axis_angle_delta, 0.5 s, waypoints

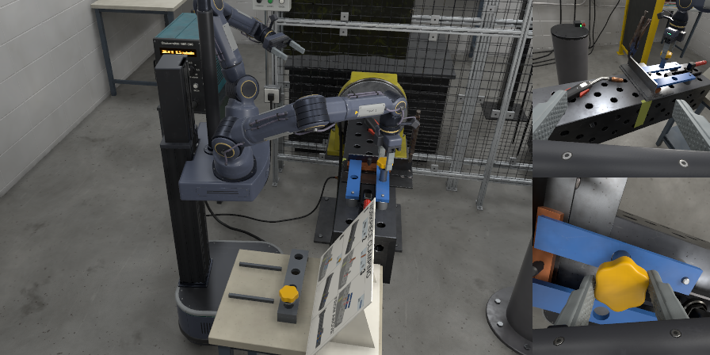R 586 -176 228, 0 0 -100, 28 -96 0, 53. L 263 339 426, 76 -57 -30, -58 -81 6, 110. Base. Camera 277 -1718 1177, -5 83 -55, 100 5 -2

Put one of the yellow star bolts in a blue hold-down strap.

right position: 0.0 -0.1 -3.5; rotation: -0.04 0.84 -0.55 0.1; gripper: 4.3
left position: 0.0 0.0 0.0
base: 0.0 0.0 0.0
